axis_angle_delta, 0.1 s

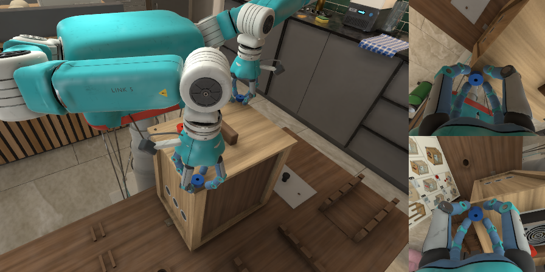R 534 -63 288, 0 -1 -100, -53 85 -1, 36, tips 0 -25 123, 24 0 123, 0 25 123, -24 0 123. L 331 207 286, 0 0 -100, 100 -8 0, 35, tips 0 24 123, 24 0 123, 0 -24 123, -24 0 123. Base. Camera 769 -221 650, -61 43 -66, 52 85 7

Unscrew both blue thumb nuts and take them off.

right position: 0.0 0.1 -0.1; rotation: 0.00 -0.02 -1.00 27.5; gripper: 3.5; thumb: 0.0 0.1 0.0; index: 0.0 0.0 0.0; middle: 0.0 0.0 0.0; ring: 0.0 0.0 0.0
left position: 0.0 0.0 0.0; rotation: 0.00 0.00 -1.00 27.5; gripper: 3.6; thumb: 0.0 0.0 0.0; index: 0.0 0.0 0.0; middle: 0.0 0.0 0.0; ring: 0.0 0.0 0.0
base: 0.0 0.0 0.0
